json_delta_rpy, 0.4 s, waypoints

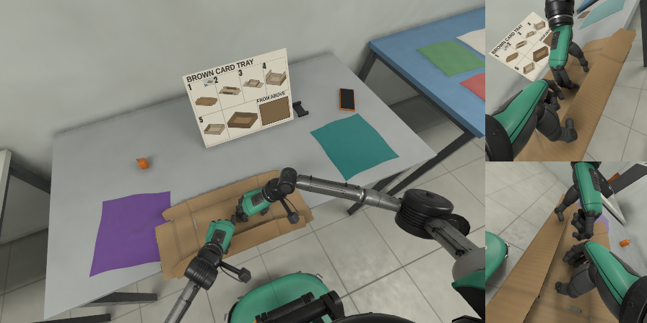R 428 17 817, 1 0 -100, 8 100 0, 47, tips 15 16 125, 21 77 125, 3 79 125, -12 78 122, -28 80 109. L 390 117 835, 14 -10 -99, -81 57 -17, 28, tips 17 -17 107, 16 -76 108, 6 -44 75, -10 -40 66, -21 -39 60. Base. Camera 201 111 1601, 49 -15 -86, -34 -94 -4

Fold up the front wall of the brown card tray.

{"right": {"position": {"x": -3.0, "y": -3.2, "z": -18.3}, "rotation": {"roll": -0.1, "pitch": 0.9, "yaw": 0.2}, "grip": 0.32, "thumb": {"thumb_x": 2.0, "thumb_y": 6.3, "thumb_z": -0.7}, "index": {"index_x": 0.1, "index_y": -0.3, "index_z": 0.6}, "middle": {"middle_x": 0.9, "middle_y": -2.7, "middle_z": 0.2}, "ring": {"ring_x": 0.0, "ring_y": 0.2, "ring_z": 0.0}, "little": {"little_x": -0.1, "little_y": 0.2, "little_z": 0.0}}, "left": {"position": {"x": -0.5, "y": 2.5, "z": -1.8}, "rotation": {"roll": 0.1, "pitch": 0.1, "yaw": -0.1}, "grip": 0.28, "thumb": {"thumb_x": -2.7, "thumb_y": -1.1, "thumb_z": -1.1}, "index": {"index_x": -0.2, "index_y": 0.3, "index_z": -0.5}, "middle": {"middle_x": -0.1, "middle_y": -0.3, "middle_z": 0.2}, "ring": {"ring_x": -0.2, "ring_y": -0.2, "ring_z": -0.2}, "little": {"little_x": 0.8, "little_y": -0.2, "little_z": -0.3}}, "base": {"forward": 0.1, "left": 0.1, "turn_left": 0.0}}
